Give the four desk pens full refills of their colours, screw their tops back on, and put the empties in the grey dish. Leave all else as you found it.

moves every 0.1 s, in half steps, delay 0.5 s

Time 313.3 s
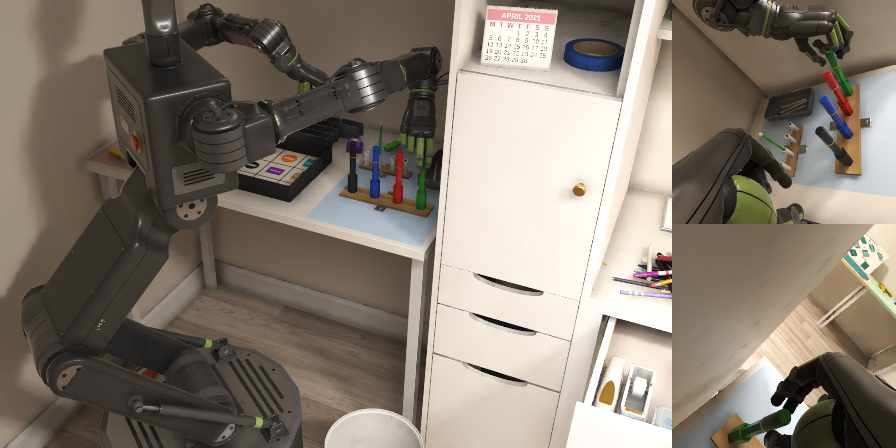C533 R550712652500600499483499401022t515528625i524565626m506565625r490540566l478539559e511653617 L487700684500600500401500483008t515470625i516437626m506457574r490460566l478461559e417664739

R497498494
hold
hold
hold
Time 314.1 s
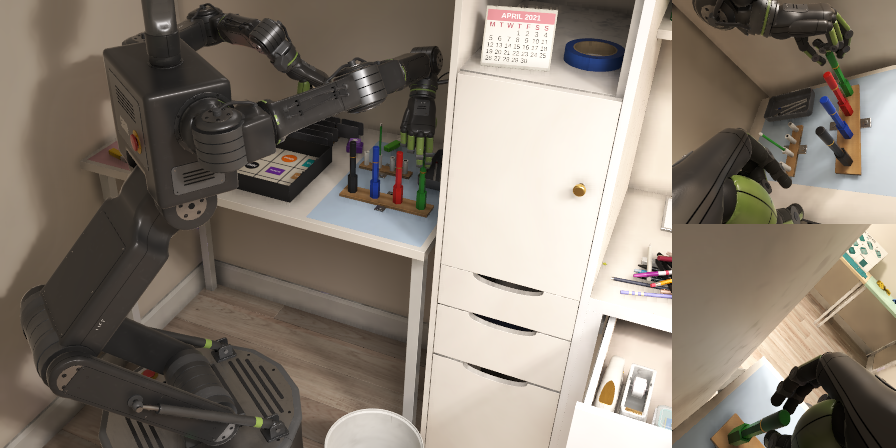C533 R550713651500600499484499401022t515528625i524565626m506565625r490540566l479539560e511653616 L487700684500600500401500483008t515470625i516437626m506457574r490460566l478461559e417664739

R498498496500494500500t501508497i499495498m500497498r500500498l500500499e503506494
R498500496500486500500t502513495i499493497m500495497r500500497l500500497e509506489
R500500496500456500500t502514496r500500497
R500498496500424500500r500500497l501500497
R498496496500406500500t502514496i498493498m499495499r500500497e530462440
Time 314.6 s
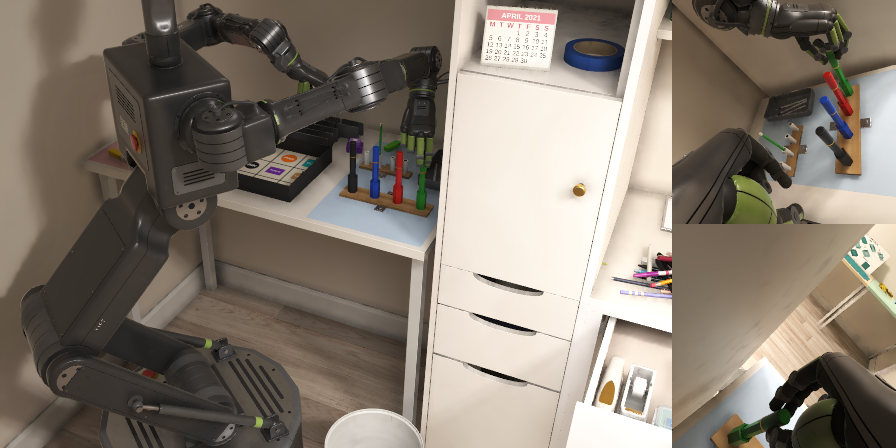C533 R550712651500600500486500401011t515533625i524559626m506560625r490540566l479539560e512652615 L487700684500600500401500483008t515470625i516437626m506457574r490460566l478461559e417664739

R498496498500392500500t502515495i498492497m499494498r500500497l501501498
R500498498500384500500t502516494i498491497m499493497r500500497l500500498
R498498498500380500500l500500498
R498498496500380502500t503517494i498490497m500493497r500501497l500500498
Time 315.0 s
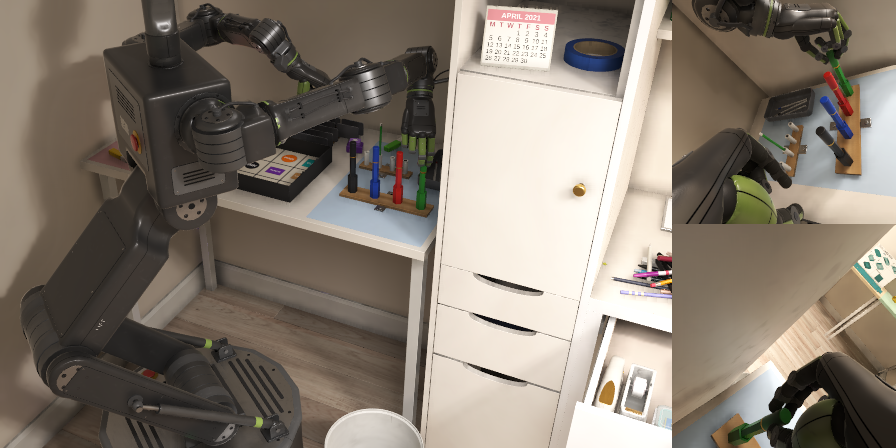C533 R550713651500600500510500400008t515535624i524557625m506559624r490540563l479539557e516649609 L487700684500600500401500483008t515470625i516437626m506457574r490460566l478461559e417664739

R498498498500380502500l500501498
R498496498500380502500
R496496498500380502500r500501499l500501499e509498396
R498496498502388500500t503515495l500501499
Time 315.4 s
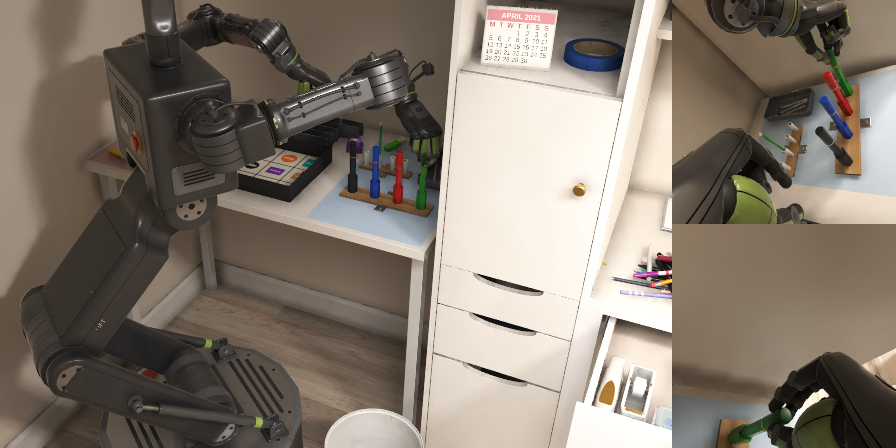C533 R550712652501600500579499439006t514536624i524557625m505558624r490540560l479540554e522640592 L487700683500600500401500483008t515470625i516437626m506457574r490460566l478461559e417664739

R498496498502408500500
R500496498502422502500t503514495i498491496r499501499
R500490498502430502500t504513496m500494498
R502470498502446500500i498492497r500501499
